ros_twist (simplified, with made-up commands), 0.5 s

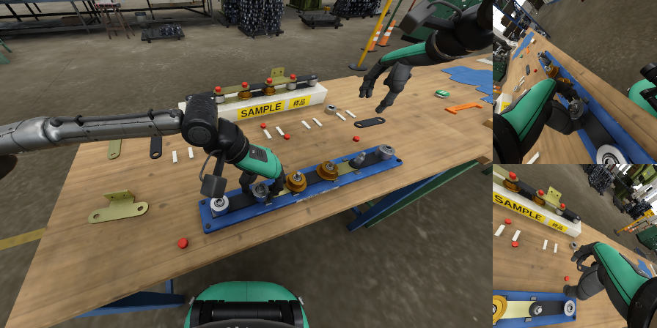R 547 -316 177, 1 0 -100, 100 1 1, 53, tips 15 12 124, 24 81 125, 6 81 125, -10 40 66, -21 39 60. L 364 -34 46, 1 2 -100, -9 100 2, 38, tips 15 -19 124, 24 -71 125, 7 -71 125, -10 -43 56, -22 -42 51. Base. Head 0 40. Camera 162 0 390, 64 0 -77, 0 -100 0

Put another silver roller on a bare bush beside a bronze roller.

right_twist: {linear: {x: 0.000, y: 0.000, z: 0.000}, angular: {x: 0.00, y: 0.00, z: 0.00}}
right_gripper: {position: 0.053}
right_thumb: {thumb_x: 0.000, thumb_y: 0.000, thumb_z: 0.000}
right_index: {index_x: 0.000, index_y: 0.000, index_z: 0.000}
right_middle: {middle_x: 0.000, middle_y: 0.000, middle_z: 0.000}
right_ring: {ring_x: 0.000, ring_y: 0.000, ring_z: 0.000}
right_little: {little_x: 0.000, little_y: 0.000, little_z: 0.000}
left_twist: {linear: {x: 0.001, y: 0.000, z: -0.001}, angular: {x: 0.00, y: 0.00, z: 0.00}}
left_gripper: {position: 0.054}
left_thumb: {thumb_x: 0.000, thumb_y: 0.015, thumb_z: 0.000}
left_index: {index_x: 0.001, index_y: -0.018, index_z: 0.000}
left_middle: {middle_x: 0.000, middle_y: -0.021, middle_z: 0.000}
left_ring: {ring_x: 0.000, ring_y: 0.005, ring_z: 0.009}
left_little: {little_x: 0.001, little_y: 0.003, little_z: 0.009}
cmd_vel: {linear: {x: 0.000, y: 0.000}, angular: {z: 0.000}}
head: {pan: 0.00, tilt: 0.00}
